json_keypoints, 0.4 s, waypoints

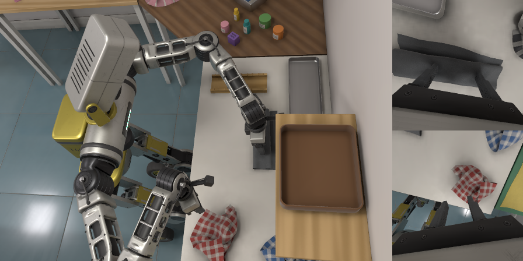R 335 -221 162, 17 -1 -99, 48 -87 9, 45. L 529 63 26, 14 0 -99, -1 -100 0, 88. Base. Camera 549 -502 1222, -20 44 -88, 98 10 -17
{"right": {"points": [314.8, -219.8, 280.3, 319.5, -192.1, 159.1, 351.2, -249.1, 165.0]}, "left": {"points": [512.4, 62.9, 144.9, 528.7, 8.4, 26.2, 529.4, 116.6, 25.9]}, "base": [0.0, 0.0, 0.000]}

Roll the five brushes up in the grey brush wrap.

{"right": {"points": [315.3, -219.7, 280.3, 319.7, -192.1, 159.1, 351.5, -249.0, 164.9]}, "left": {"points": [531.6, 61.8, 144.7, 548.1, 7.5, 25.9, 548.8, 115.7, 25.9]}}
